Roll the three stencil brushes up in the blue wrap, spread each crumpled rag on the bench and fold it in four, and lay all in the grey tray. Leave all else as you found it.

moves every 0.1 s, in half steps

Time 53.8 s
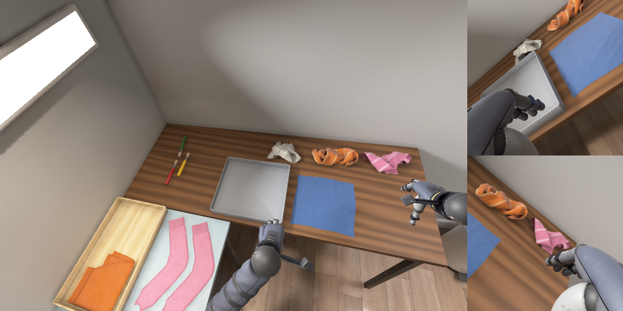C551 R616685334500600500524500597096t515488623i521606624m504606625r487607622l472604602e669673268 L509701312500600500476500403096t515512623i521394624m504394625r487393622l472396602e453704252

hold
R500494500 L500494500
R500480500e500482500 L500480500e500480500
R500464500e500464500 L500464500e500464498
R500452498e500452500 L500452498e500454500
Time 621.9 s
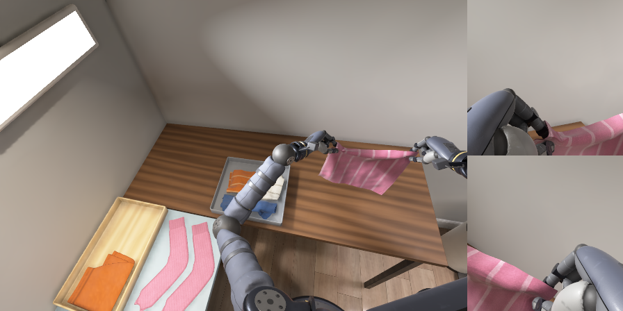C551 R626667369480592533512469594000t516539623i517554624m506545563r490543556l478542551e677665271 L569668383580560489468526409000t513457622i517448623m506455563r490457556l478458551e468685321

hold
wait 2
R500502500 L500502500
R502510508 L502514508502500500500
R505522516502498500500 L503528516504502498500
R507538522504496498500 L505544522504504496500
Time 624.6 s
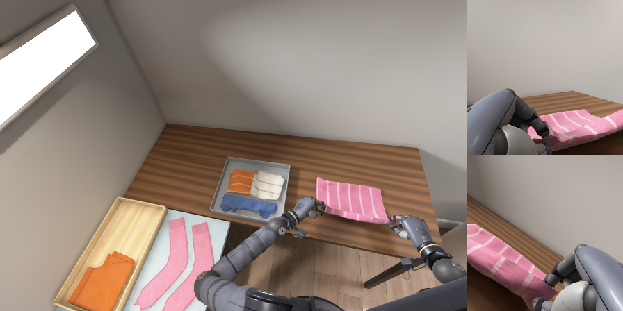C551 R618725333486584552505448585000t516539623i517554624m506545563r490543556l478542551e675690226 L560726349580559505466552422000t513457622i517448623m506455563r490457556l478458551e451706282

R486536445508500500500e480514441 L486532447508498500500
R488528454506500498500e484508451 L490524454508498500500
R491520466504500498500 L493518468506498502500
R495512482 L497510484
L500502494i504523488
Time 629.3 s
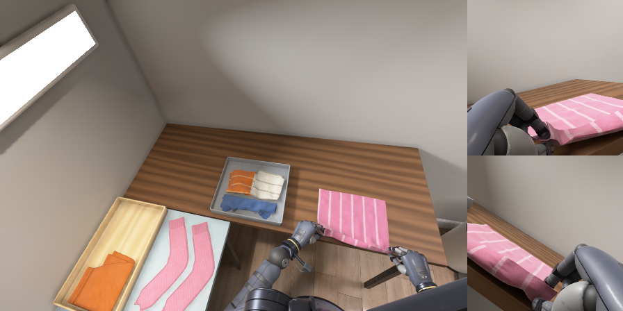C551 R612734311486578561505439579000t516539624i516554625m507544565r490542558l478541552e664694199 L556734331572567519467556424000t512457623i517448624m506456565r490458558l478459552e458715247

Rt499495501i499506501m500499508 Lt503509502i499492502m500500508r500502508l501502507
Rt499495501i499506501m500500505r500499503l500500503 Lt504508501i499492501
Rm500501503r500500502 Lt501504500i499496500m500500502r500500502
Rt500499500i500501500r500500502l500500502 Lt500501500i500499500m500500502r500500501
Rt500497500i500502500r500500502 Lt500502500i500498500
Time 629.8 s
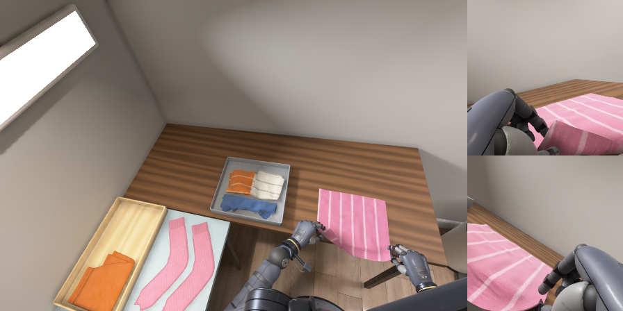C551 R612734311486578561505439579003t515534625i516560626m507544574r490541564l478540557e664694199 L556734331572567519467556424003t515467624i516440625m507457574r490460565l478461559e458715247

R500500498l500500502
R500498498t500497500i499503500r500499501 L498498498t499504500i499496500
R502496496t500496500i499504500l501500501 L498496496500500502500t499504500i499496500
R504494494498500500500 L496494496500498504500t500504500i500496500
R506492490494500500500t501496500i500504500 L492488492500496510500t500503500i500496500
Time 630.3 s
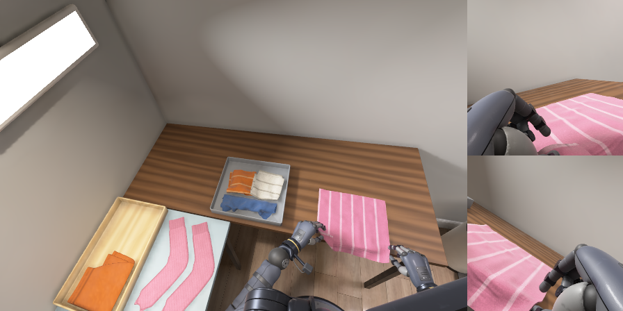C551 R612734310486578561505439579010t515529625i515564626m507544574r490540566l479540559e665692198 L555733331571568519467556424010t515471624i515435625m507456575r490460566l478461559e459715245

R511486486492500500500t500497500i500503500 L488484490501492514500t501503500i500496500
R515480483490500500500t500497500i500503500 L482480489501488520500t500502500
R517474481488500500500 L478474489501488524500t500502500
R519470487486500501500 L480468493501486528500
R516466493484500501500i500501500 L484466497503484530500e565512472
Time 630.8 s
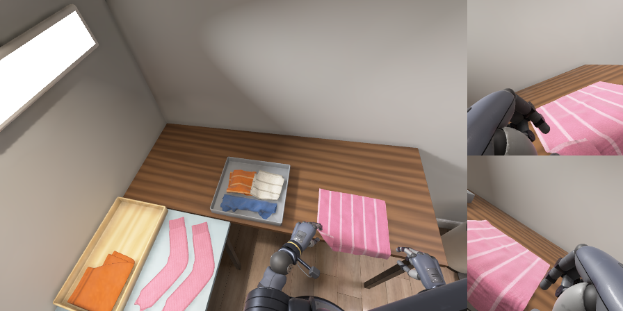C551 R616728306486584553505447585015t515525624i515568626m507544574r490540566l479540559e675681202 L550727328554580526464550421015t515475624i515432625m507456575r490460566l478461559e473718231

R514468501484500501500 L492468504501484530500e554512492
R508474504486500501500 L498474506501486526500e542512510
R504486504490500500500 L500484506501490516500e526508509
Le508504504
hold
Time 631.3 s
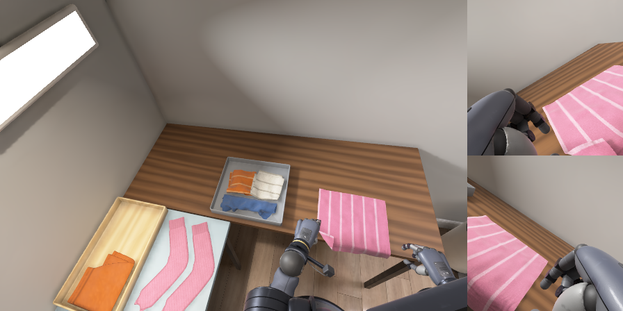C551 R618723306485589544505457590016t515525624i515568626m507544574r490540566l479540559e681672208 L548722329536588531465544417016t515475624i515431625m507456575r490460566l478461559e483720231

hold
hold
hold
hold
hold
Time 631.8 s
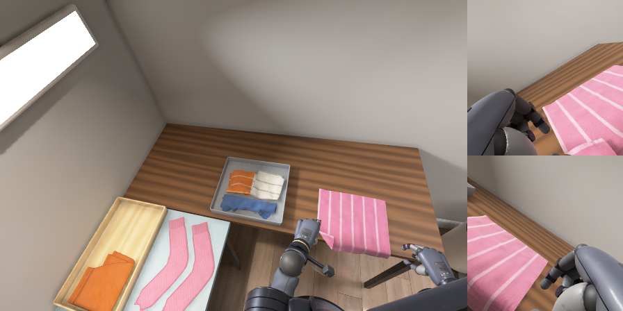C551 R618723306485589544505456590016t515525624i515568626m507544574r490540566l479540559e681672208 L548722329536588531465544417016t515475624i515431625m507456575r490460566l478461559e483720231

hold
R501496520494502500500 L511498514496502506500e505512538
R502492542488502500500 L523496531490502512500e509524584
R504490566480500501500e498544562 L536494553485504517500e517526633
R503492580472500501500e491554582 L544496566481504521500e522516661
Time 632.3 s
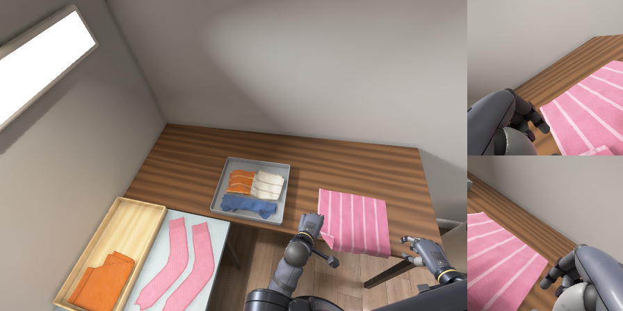C551 R618722313486592536506464593016t515525625i515568626m507544574r490540566l479540559e681678216 L552722335530592525460536416016t515475624i515431625m507456575r490460566l478461559e484724247

R501492586470500501500 L545496568479506525500e524498673
R499496584470500501500 L544498566477506525500e522478669
R499504586468500501500 L539504568477508525500e518464657
R499512588468500501500 L539512570479510523500e517452643
R499522588470500501500 L535524571479510523500e521446621
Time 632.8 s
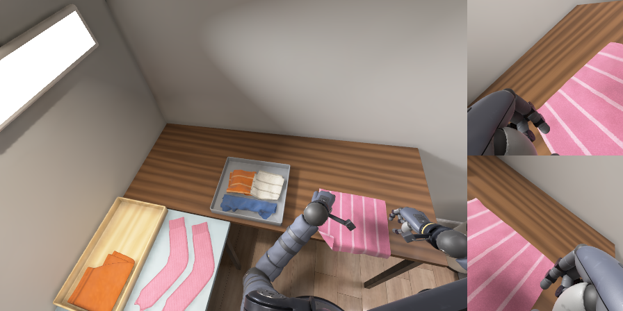C551 R618723335485599508506492600016t515525625i515568626m507544574r490540566l479540559e675690244 L563723352509600504449508414016t515475624i515431625m507456575r490460566l478461559e490718290

R499532584470500501500 L534532567477510523500e528444601
R499536570470500501500 L530534555479512521500e529446583
R500536554472500501500 L522534543481510519500e523450569
R503532534484500499500 L511532530488506512500e510464546
R503526520 L505526520496502504500e501482520
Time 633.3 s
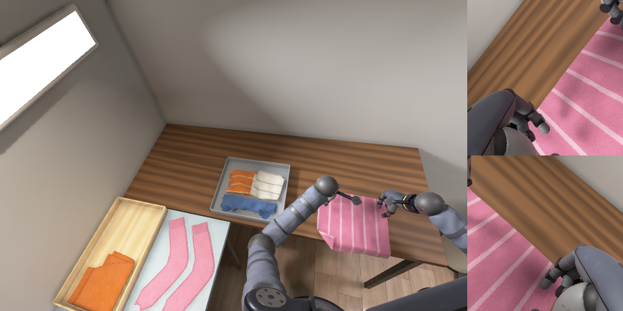C551 R618732351485597484505517598016t515525625i515568626m507544574r490540566l479540559e665693266 L569732366490598486443483420016t515475624i515431625m507456575r490460566l478461559e496705311

R504520508 L502520508
R502514504 L502514502
R500508502500500500500 L500510500
hold
R500500500
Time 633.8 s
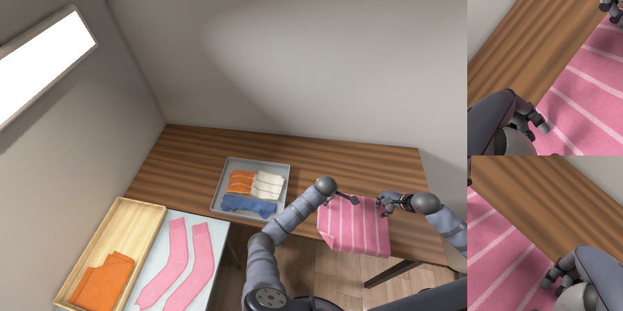C551 R618736352485597483506518598016t515525625i515568626m507544574r490540566l479540559e664693266 L569736367490599486443483420016t515475624i515432625m507456575r490460566l478461559e495704311

hold
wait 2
R500502500
R500504498 L500504500
R498506498 L500506500
R498508498
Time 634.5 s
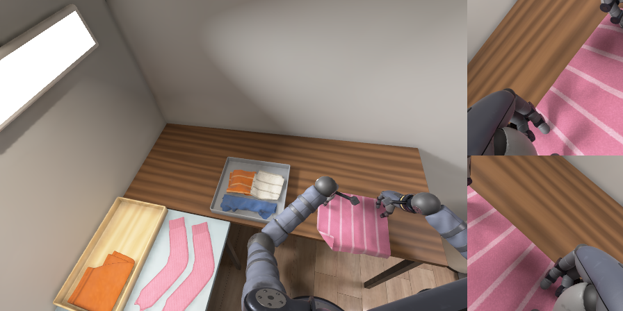C551 R618736352485598484506517598016t515525625i515568625m507544574r490540566l479540559e664694266 L569736367490599486443483420015t515475624i515432625m507456575r490460566l478461559e495705311

L500506498
hold
R500508500 L500506500
R502508506 L500506504
R502508510i499502500 L502506508
R503506514 L502506510i499499501
